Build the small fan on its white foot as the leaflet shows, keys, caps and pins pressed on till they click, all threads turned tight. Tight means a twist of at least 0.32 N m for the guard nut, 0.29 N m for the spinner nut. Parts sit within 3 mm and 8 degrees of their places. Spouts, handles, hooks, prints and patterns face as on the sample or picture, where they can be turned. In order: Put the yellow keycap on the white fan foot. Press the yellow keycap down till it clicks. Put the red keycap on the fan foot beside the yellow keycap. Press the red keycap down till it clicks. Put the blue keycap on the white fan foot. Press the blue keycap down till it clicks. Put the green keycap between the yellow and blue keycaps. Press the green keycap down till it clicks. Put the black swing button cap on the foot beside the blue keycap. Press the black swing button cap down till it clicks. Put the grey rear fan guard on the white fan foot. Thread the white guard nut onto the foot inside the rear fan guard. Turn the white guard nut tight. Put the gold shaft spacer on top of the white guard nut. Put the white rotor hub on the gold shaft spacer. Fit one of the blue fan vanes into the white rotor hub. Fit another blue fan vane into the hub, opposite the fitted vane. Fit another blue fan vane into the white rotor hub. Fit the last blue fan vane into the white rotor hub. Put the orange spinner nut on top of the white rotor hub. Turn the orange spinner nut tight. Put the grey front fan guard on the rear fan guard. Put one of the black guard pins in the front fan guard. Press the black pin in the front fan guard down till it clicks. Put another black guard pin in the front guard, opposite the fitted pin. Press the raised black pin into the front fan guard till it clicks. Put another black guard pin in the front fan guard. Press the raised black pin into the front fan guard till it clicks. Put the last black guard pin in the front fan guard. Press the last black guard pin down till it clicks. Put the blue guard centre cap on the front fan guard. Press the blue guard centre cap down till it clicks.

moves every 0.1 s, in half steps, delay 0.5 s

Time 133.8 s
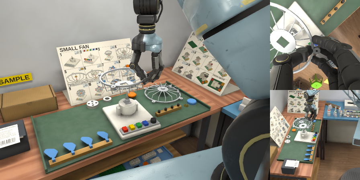C528 R516588441505600498595495469015t500483674i530500674m500522678r470499675e493445355

hold
R501504498503500511500
R499510498506498521500
R502518499505500516500
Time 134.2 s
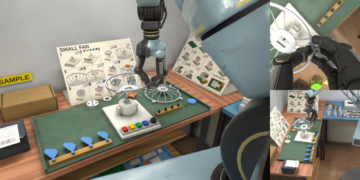C528 R520593442506600498594494468015t500483674i530500674m500522678r470499675e492448358

R500524500504500507500
R496538501501500502500
R500544500
R504542501
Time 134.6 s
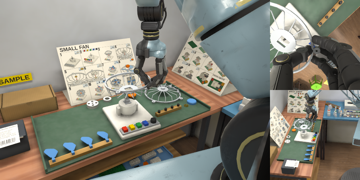C528 R519594442504600499595496468015t500483674i530500674m500522678r470499675e494447358

R500536500
R498526499
R501518498
R501508498
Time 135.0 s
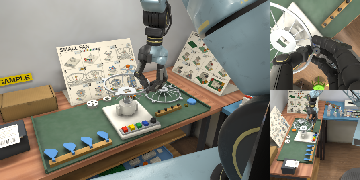C528 R519599442497600501595503468015t500483674i530500674m500521678r470499675e498447362

R500502500
hold
Rm500477491
hold
